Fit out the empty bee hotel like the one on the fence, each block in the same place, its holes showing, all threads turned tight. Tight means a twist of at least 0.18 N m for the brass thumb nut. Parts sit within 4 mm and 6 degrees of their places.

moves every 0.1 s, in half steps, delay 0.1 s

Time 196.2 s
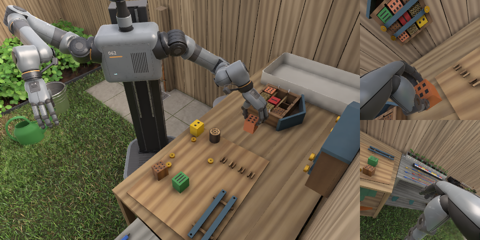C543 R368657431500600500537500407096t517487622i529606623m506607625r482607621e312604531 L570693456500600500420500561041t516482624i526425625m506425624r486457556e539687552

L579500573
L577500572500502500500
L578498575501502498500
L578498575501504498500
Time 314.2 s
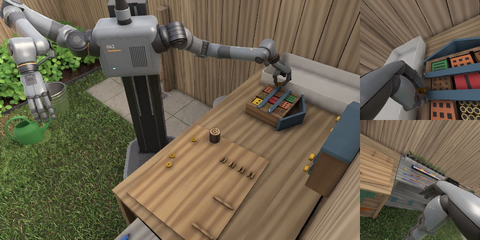C543 R368650432500600500537500407096t517487622i529606623m506607625r482607621e312596531 L623711541501600500402501520016t517471623i525440624m506438624r486457556e518677581

hold
hold
hold
hold
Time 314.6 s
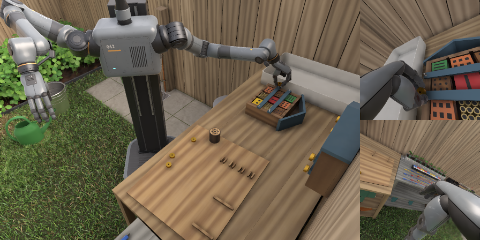C543 R368650432500600500537500407096t517487622i529606623m506607625r482607621e312596531 L623711541500600500402500520016t517471623i525440624m506438624r486457556e518677581

hold
L502498501
L502496501
hold
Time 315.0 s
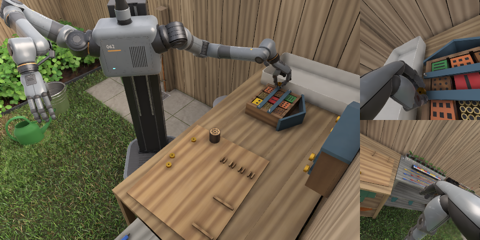C543 R368650431500600500537500407096t517487622i529606623m506607625r482607621e312596531 L623711541500600500402500520016t517471623i525440624m506438624r486457556e518677581

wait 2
L500498500
L502498501
L504502502
L502506501
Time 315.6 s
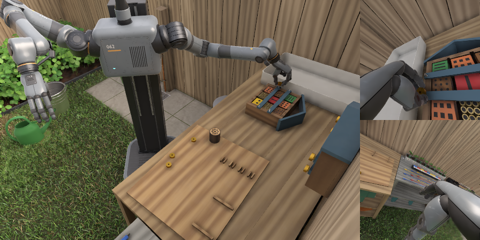C543 R368650431500600500537500407096t517487622i529606623m506607625r482607621e312596531 L623710541500600500402500520016t517471623i525440624m506438624r486457556e518677581

hold
L498504499
L499502497
L501500498
